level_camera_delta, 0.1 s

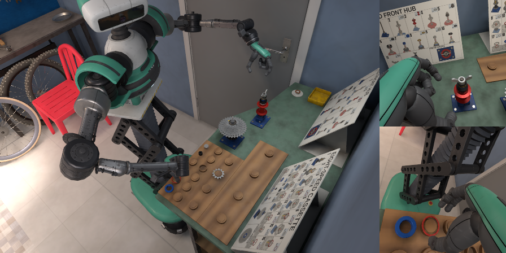R -165 930 574, -1 100 1, -44 -1 90, 54, tips 15 12 125, 24 81 126, 6 81 125, -10 40 66, -22 39 60. L 242 744 976, -19 90 -38, -89 1 46, 40, tips 15 -9 117, 15 -85 118, 6 -43 75, -9 -40 66, -21 -39 60. Base. Camera 995, -8 74 67, 99 10 0

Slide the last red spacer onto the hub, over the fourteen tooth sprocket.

R500509500500501500499t500500500i500500500m500500500r500500500l501500500 L500500500500500500499t500499500i500500500m500500500r500500499l500500500 B500500500
